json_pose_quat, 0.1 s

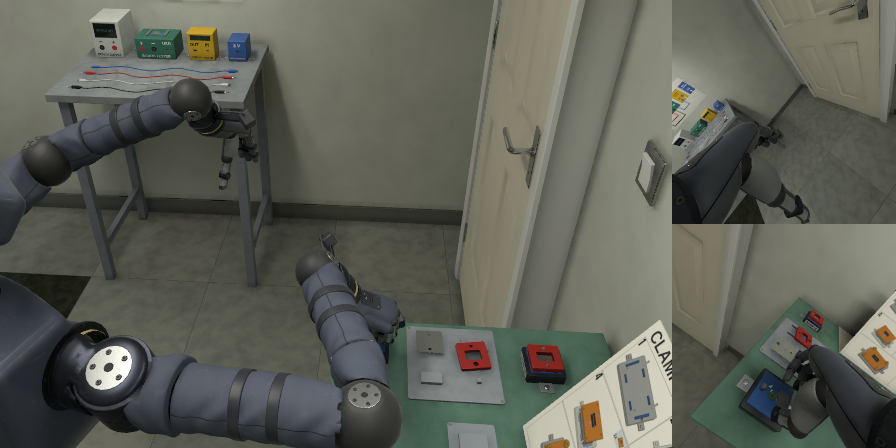R 467 -447 43, 11 4 -99, 42 -91 1, 7, tips 18 31 106, 18 63 108, 6 43 72, -10 41 64, -22 40 58. L 604 -89 242, 0 0 -100, -100 0 0, 96, tips 15 12 123, 21 -106 124, 4 -106 125, -13 -107 122, -28 -104 102. Base. Camera -346 -717 916, 74 32 -59, 40 -92 0
{"right": {"position": [0.467, -0.447, 0.043], "rotation": [0.007, -0.975, -0.215, -0.056], "gripper": 0.007, "thumb": [0.018, 0.031, 0.106], "index": [0.018, 0.063, 0.108], "middle": [0.006, 0.043, 0.072], "ring": [-0.010, 0.041, 0.064], "little": [-0.022, 0.040, 0.058]}, "left": {"position": [0.604, -0.089, 0.242], "rotation": [0.001, 0.707, -0.708, -0.001], "gripper": 0.096, "thumb": [0.015, 0.012, 0.123], "index": [0.021, -0.106, 0.124], "middle": [0.004, -0.106, 0.125], "ring": [-0.013, -0.107, 0.122], "little": [-0.028, -0.104, 0.102]}, "base": [0.000, 0.000, 0.000]}

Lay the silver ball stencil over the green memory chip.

{"right": {"position": [0.489, -0.482, 0.052], "rotation": [0.005, -0.979, -0.199, -0.044], "gripper": 0.029, "thumb": [0.015, 0.014, 0.110], "index": [0.015, 0.081, 0.111], "middle": [0.006, 0.043, 0.073], "ring": [-0.010, 0.041, 0.065], "little": [-0.021, 0.040, 0.058]}}
